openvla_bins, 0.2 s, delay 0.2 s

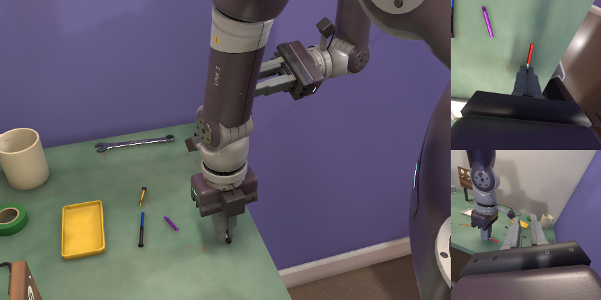R 47 -117 798, -86 31 -40, -45 -83 32, 22. L -2 136 775, 0 78 62, 92 -24 31, 5. Camera 614, 1 -78 -62

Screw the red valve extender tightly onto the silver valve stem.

128 128 128 128 128 128 59 128 131 130 128 127 128 0
